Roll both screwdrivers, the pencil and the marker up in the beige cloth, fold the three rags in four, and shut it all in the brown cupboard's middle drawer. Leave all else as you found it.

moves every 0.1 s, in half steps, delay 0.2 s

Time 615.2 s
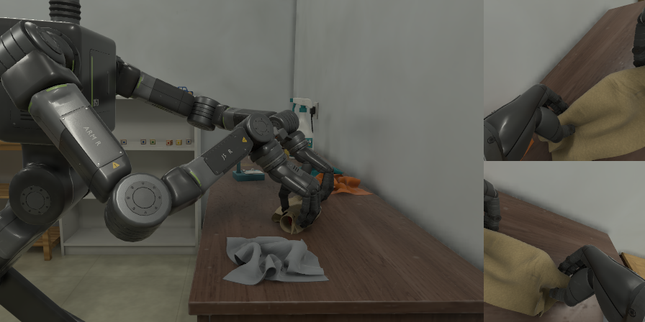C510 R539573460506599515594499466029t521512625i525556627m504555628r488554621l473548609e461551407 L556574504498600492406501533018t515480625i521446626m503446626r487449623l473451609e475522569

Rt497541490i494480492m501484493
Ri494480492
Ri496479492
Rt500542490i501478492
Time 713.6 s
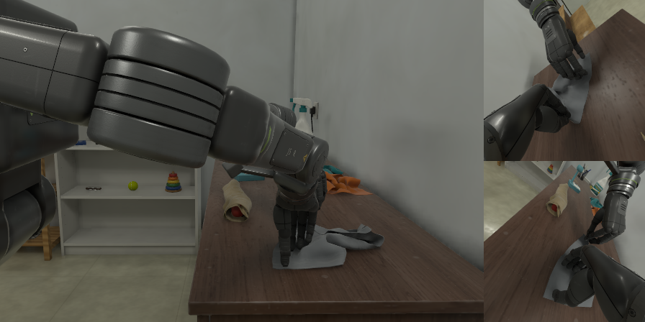C510 R525575418500600499514501599053t515513624i521580625m504581625r488581622l473583609e487504330 L538569454513599505463500593000t509458624i518452625m503451626r488453622l472451609e465517524

hold
R498500499
R498504499
R498508499
R498508499
R498510499i500500501m500500501
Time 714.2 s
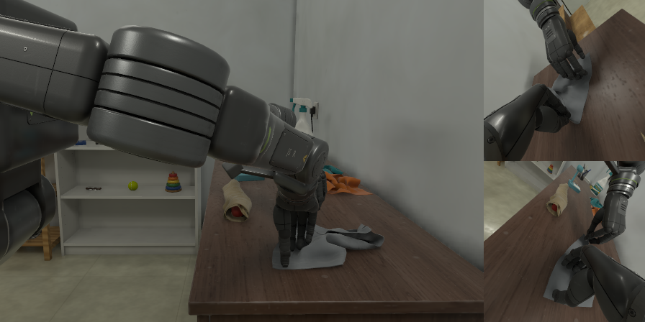C510 R525575418500600499514501599053t515513624i521580625m504580625r488581622l473583609e487505330 L538569454513599505463500593000t509458624i518452625m503451626r488453622l472451609e465517524

hold
Rt501501500 L500500500
Rt501502500i501502500
R497508497
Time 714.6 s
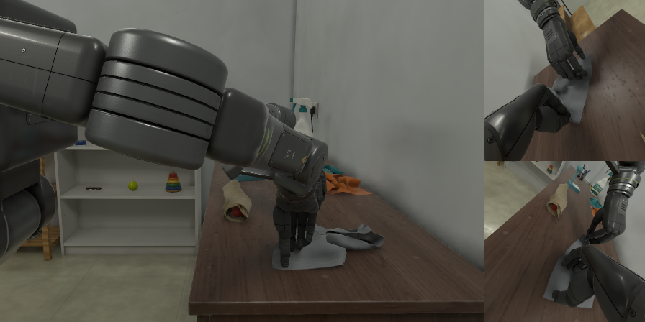C510 R525575419500600500514500599052t515512624i521579625m504580625r488581622l473583609e487505330 L538569454513599505463500593000t509458624i518452625m503451626r488453622l472451609e465517523

Rm499501501
hold
Rm499502501
Rt500502501
Ri500502501
hold
R498508499t500505500i500495500m500495500r500495500l500495500
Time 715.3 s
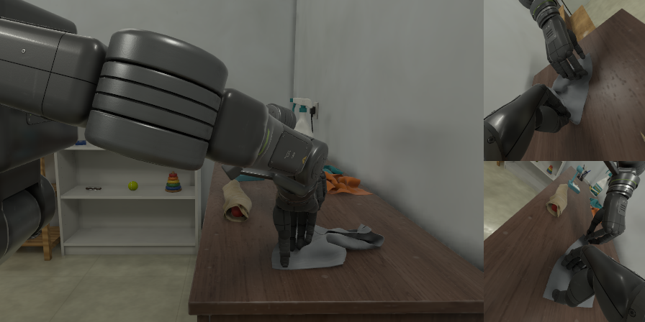C510 R525575419500600500514500599052t515513625i521580626m504580625r488581622l473583609e487505330 L538569454513599505463500593000t509458624i518452625m503451626r488453622l472451609e465517523

Rt500510500i500489500m500489500r500489500l500489500
R498508499t500512500i500487500m500488500r500488500l500488500
Rt500512500i500494500m500495500r500495500l500495500
Rt500506499i500494499m500495499r500495500l500496500
R497508497m500498500r500495500l500496500
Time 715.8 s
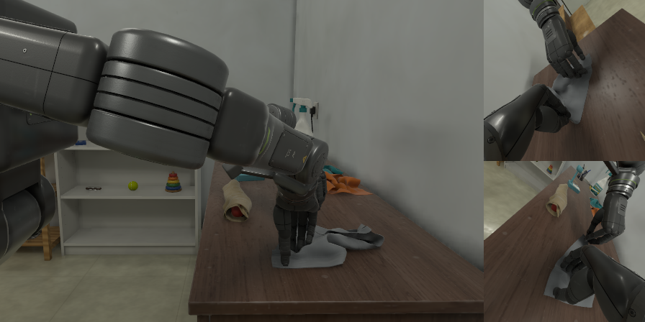C510 R525575419500600499514500599033t515522625i521570626m504569626r488570622l473571609e487505330 L538569454513599505463500593000t509458624i518452625m503451626r488453622l472451609e465517523

Rt501507498i500493499m500497499r500492500l500492500
R498506499t501511498i500493499m500497500
Rt501511498
R498506499t501508498i500496499r500498500l500498500
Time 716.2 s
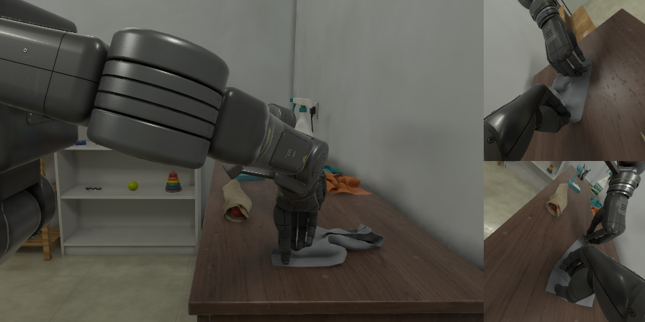C510 R525575419500600499514501599022t515528624i521564625m504566625r488563622l472564609e487505331 L538569454513599505463500593000t509458624i518452625m503451626r488453622l472451609e465517523

R498506499i500497500m500498500r500497500l500498500
R498508499t500499500i500499500l500498500
R498508499t499497501l500498500
R498508499t499496502r500498500
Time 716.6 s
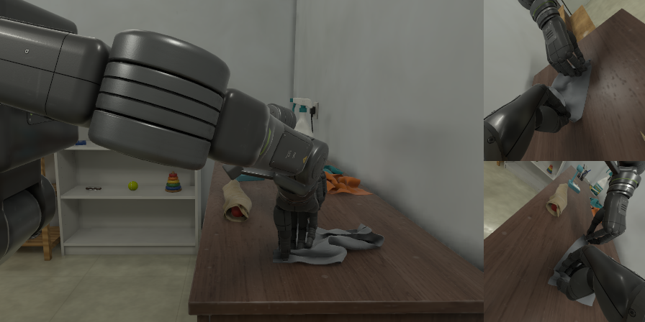C510 R526575419500600500514500599011t516536622i521560624m504563624r488560622l472562609e487505331 L538569454513599505463500593000t509458624i518452625m503451626r488453622l472451609e465517524

R498508499t500496502i500502501m500501501l500499500
R498508499i500502501m500501501l500499500
Rl500499500
R498508499i500501501m500500501r500499500l500499500
R498508501l500499500
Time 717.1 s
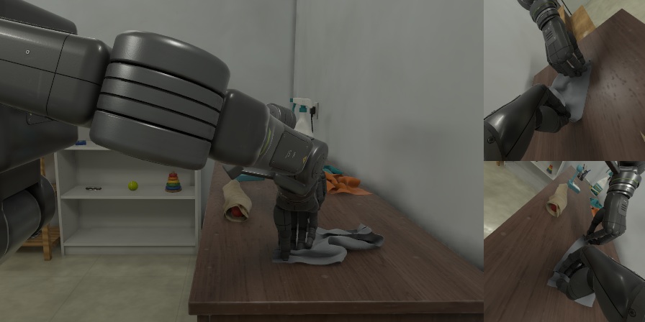C510 R526575420500600499514500599012t516533623i521559624m504562625r488558622l472560609e488505331 L538569454513599505463500593000t509458624i518452625m503451626r488453622l472451609e465517523

Rl500499500
Ri500501501r500499500l500499500
Rl500499500
Rt499499501m500500501r500499500
R498508499r500499500l500499500
Rr500499500
Rt499500500i500500501m500499500r500498500l500498500
hold
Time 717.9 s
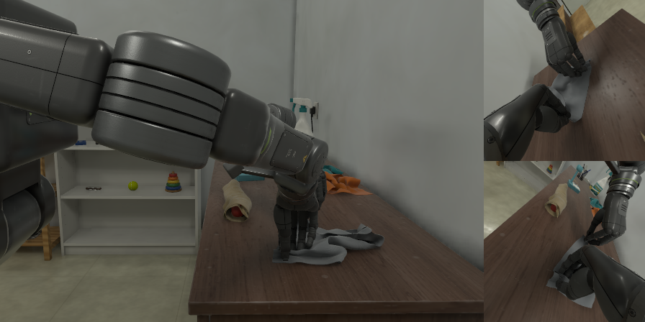C510 R526575421500600499514501599012t515532624i521557625m504560625r488554622l472556609e488505332 L538569454513599505463500593000t509458624i518452625m503451626r488453622l472451609e465517523

Rt499501500
Rr500499500l501499500
Rt500503500i500499500m500499500
Rt500507498i500497499m500498499r500499500l500499500
R497508497t501512497i500495498m500496499r500499500l500499500
Ri500495498r500498500l500499500
hold
Ri500495499l500499500
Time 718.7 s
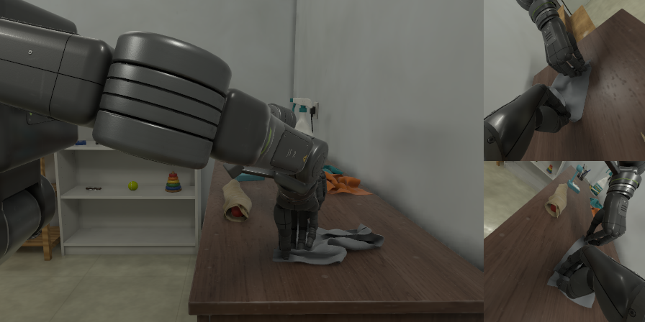C510 R526575421500600500514500599004t515537623i521555625m504557624r488553622l472555609e488505332 L538569454513599505463500593000t509458624i518452625m503451626r488453622l472451609e465517523

Rt501507498m500499500
Rl500499500
Ri500495498m500498500r500499500l500499500
Rt501508498i500494498l500499500
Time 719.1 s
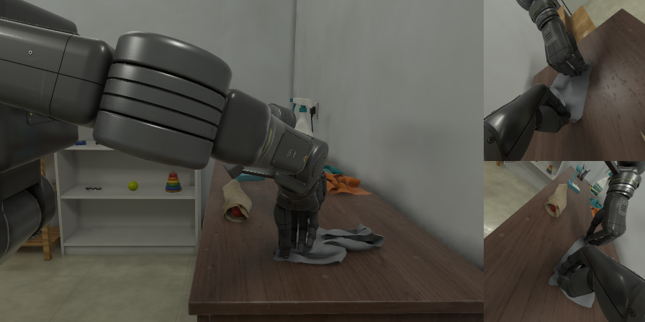C510 R526575421500600500514500599001t516538624i521555625m504555625r488551622l472553609e488505332 L538569454513599505463500593000t509458624i518452625m503451626r488453622l472451609e465517524

hold
Rl500499500
Ri499494498r500499500
Rm500498499
hold
Rt501508497
hold
hold
Rt501511497i500492498
Rt502516494i499489496m500497499
Rt502517494
Rt502518493i499488496m500496499r500499500l500499500
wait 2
Rt502519493m501496498r500498499l500499500
Ri499488495
hold
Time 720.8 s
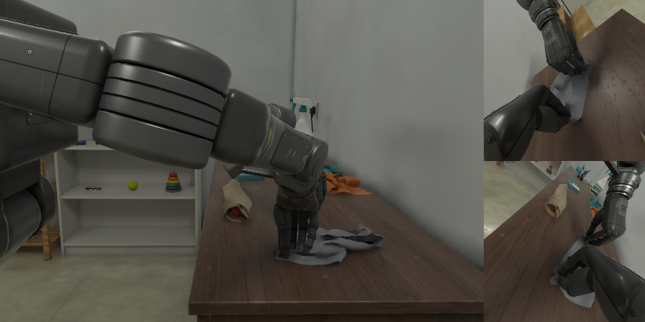C510 R526575421500600500514500599000t515539624i521554626m504553625r488549622l472551609e488505332 L538569454513599505463500593000t509458624i518452625m503451626r488453622l472451609e465517523

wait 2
R498500499i500487495
R497500497
R497492497
R497482497l501499500
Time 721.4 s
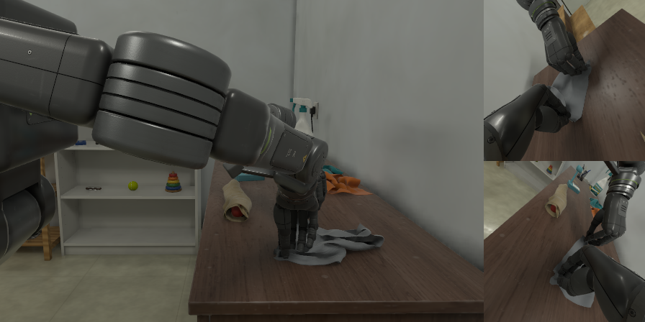C510 R526575420500600499514501599000t515539624i522555626m504553625r488548621l472551609e488505332 L538569454513599505463500593000t509458624i518452625m503451626r488453622l472451609e465517523

R498474499
R498472499m500495498
R498478499
R499484498
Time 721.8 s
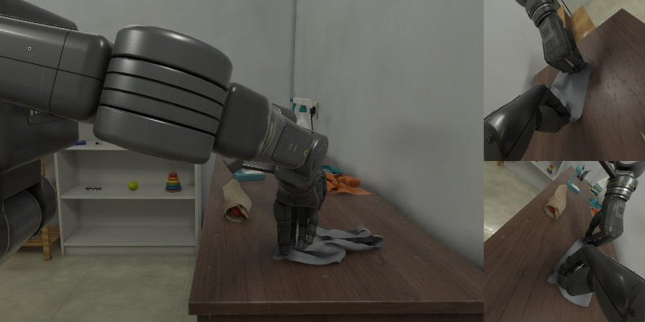C510 R525571420500600499514501599000t516539624i522554626m504554625r488548621l473550609e488503331 L538569454513599505463500593000t509458624i518452625m503451626r488453622l472451609e465517524

hold
hold
hold
R498492499 L498492499
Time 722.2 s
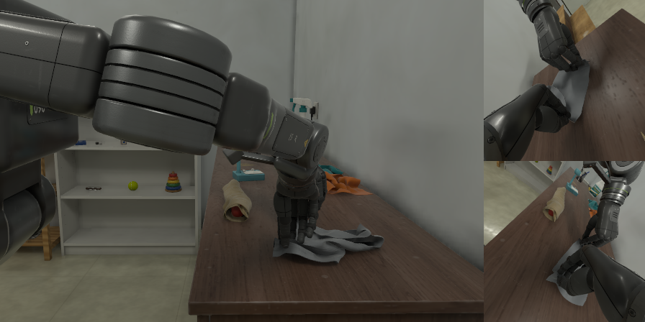C510 R526570420500600499514501599000t516539624i522554626m504553625r488548621l473550609e488502331 L538569454513599505463500593000t509458624i518452625m503451626r488453622l472451609e465517524

R499486496 L497486497
R502474493500502500500 L497474497500496500500
R504464493 L496466495499494502500
R504454491500502500500 L496456493499492502500
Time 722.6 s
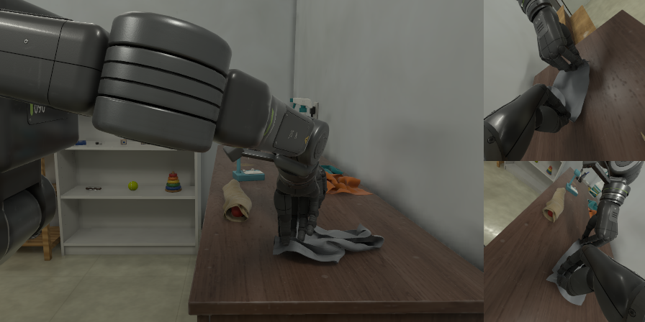C510 R526567420500600499515501599000t516539624i522554626m504553625r488548621l473550609e488501330 L538567454513599505462500593000t509458624i518452625m503451626r488453622l472451609e465516524

R504448491502502499500e499470490 L496450493499492502500
R505446488502504499500 L496448493499492502500
R507446488 L495448491499492502500
R507446488500504500500 L493448491499494502500
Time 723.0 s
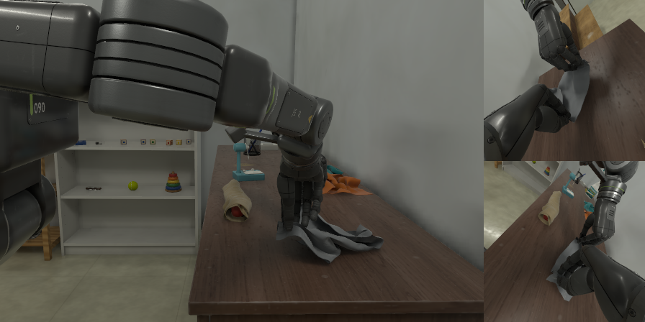C510 R527558418500600500516500599000t516539624i522554626m504553625r488548621l473550609e487496328 L537558453511599505458500591000t509458624i518452625m503451626r488453622l472451609e466513524

R505444490 L491446492499494502500
R504444491500502500500 L492444494499494502500
R504444491500502500500 L490444495499494502500
R505446490 L490444493499494502500
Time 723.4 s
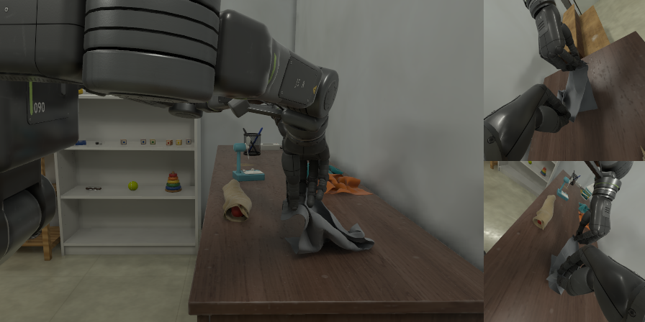C510 R529547416500600500518500598000t516539624i522554626m504553625r488548621l473550609e487491326 L536547451509600504453500588000t509458624i518452625m503451626r488453622l472451609e467509525

R505446490500502500500e496468495 L488446493
R504446491500502500500e496470495 L490444493499496502500
R504444491500504500500e497472497 L490444493499494502500
R504444491e497478497 L490444493
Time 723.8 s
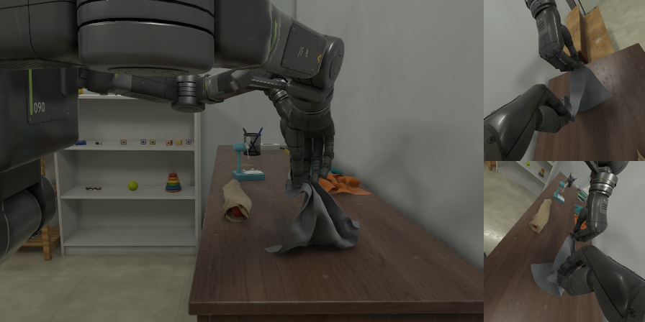C510 R530537414500600500520500598000t516539624i522554626m504553625r488548621l473550609e486486325 L534537450507600503450501587000t509458624i518452625m503451626r488453622l472451609e468505525

R504444491e498476499 L490446493501494502500
R504446491500502500500e498476501 L488446493501494502500
R504446491 L490444493499494502500
R504450491500502500500 L490448495499496502500e506472498
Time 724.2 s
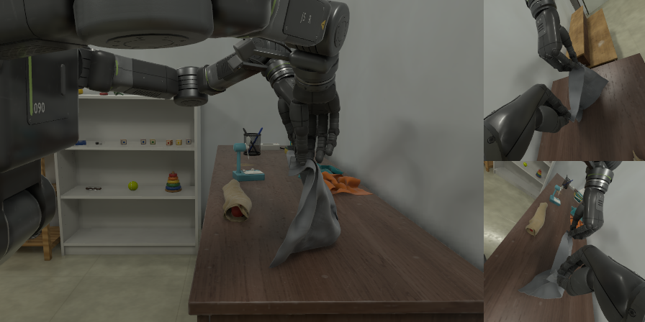C510 R531527413500600500521500598000t516539624i522554626m504553625r488548621l473550609e486481324 L532528449506600504447500585000t509458624i518452625m503451626r488453622l472451609e469500525

R502456493500502500500 L491456496499496502500
R503466495 L493468496
R501478496 L495478497
R499490498
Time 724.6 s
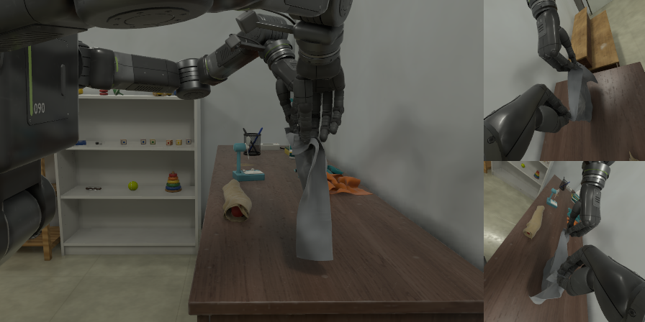C510 R532519411500600500523500597000t516539624i522554626m504553625r488548621l473550609e485478324 L531519448504600503445500583000t509458624i518452625m503451626r488453622l472451609e470496524

R498496499 L498496499
hold
hold
hold
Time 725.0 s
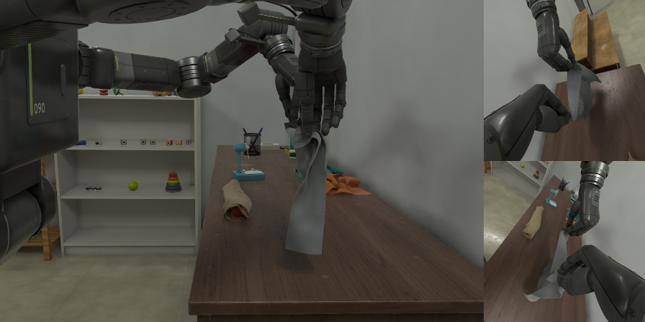C510 R532518411500600500523500597000t516539624i522554626m504553625r488548621l473550609e485477324 L531518448504600503445500584000t509458624i518452625m503451626r488453622l472451609e470495524

hold
hold
hold
hold
